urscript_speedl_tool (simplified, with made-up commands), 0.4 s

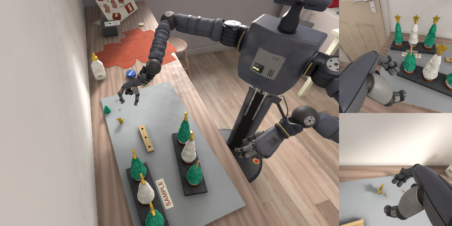R -197 737 715, -12 92 -37, -98 -5 21, 52, tips 15 13 125, 23 80 126, 6 81 126, -10 40 66, -21 39 60. L 280 643 399, -44 85 31, 61 3 79, 43, tips 15 -18 124, 24 -75 125, 6 -76 125, -9 -40 66, -22 -39 59. Base. Camera 883, 1 75 66, 100 -1 0

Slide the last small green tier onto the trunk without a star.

right: speedl(in_tool([-0.105, 0.207, 0.071, -0.06, 0.29, 0.27]), a=5)
right: rq_move(116)
right: set_thumb([0.000, 0.000, 0.000])
right: set_index([0.000, 0.000, 0.000])
right: set_middle([0.000, 0.000, 0.000])
right: set_ring([0.000, 0.000, 0.000])
right: set_little([0.000, 0.000, 0.000])
left: speedl(in_tool([0.000, 0.000, 0.000, 0.00, 0.00, 0.00]), a=5)
left: rq_move(140)
left: set_thumb([0.000, 0.000, 0.000])
left: set_index([0.000, 0.000, 0.000])
left: set_middle([0.000, 0.000, 0.000])
left: set_ring([0.000, 0.000, 0.000])
left: set_little([0.000, 0.000, 0.000])
set_base([0.000, 0.000, 0.000])
